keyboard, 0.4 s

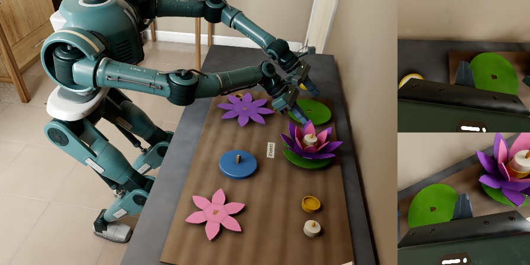R 346 686 871, 67 65 -35, -46 0 -89, 0. L 424 681 1026, 69 64 -35, -45 0 -89, 0. Base. Camera 1472, 0 65 76, 100 1 0

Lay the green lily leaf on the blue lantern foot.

R> d3 f13 w3 L> a2 f16 s4
